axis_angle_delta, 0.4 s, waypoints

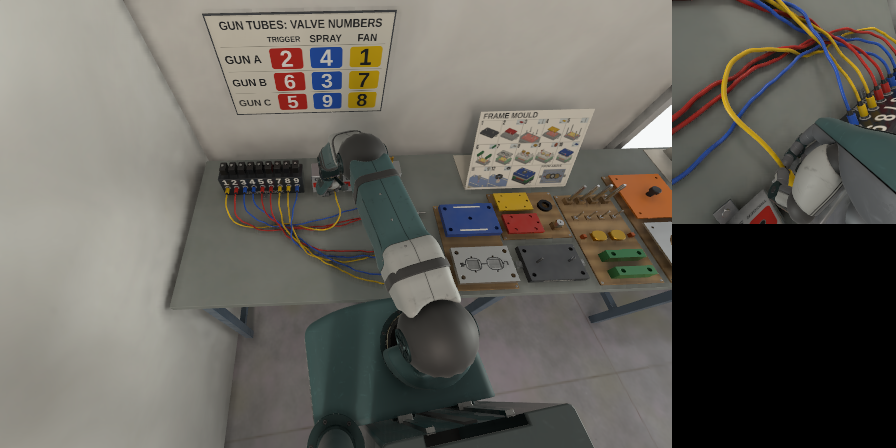R 691 41 41, 27 -58 -77, 5 81 -58, 0, tips 19 38 105, 19 54 107, 7 43 66. Base. Head -10 59. Camera 4 162 948, 51 -9 -86, -17 -98 0

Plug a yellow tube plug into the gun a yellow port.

position: 1.4 -0.4 0.1; rotation: -0.14 -0.70 -0.71 0.7; thumb: 0.1 1.6 -0.9; index: 0.3 -1.5 -1.0; middle: 0.0 0.1 -0.3
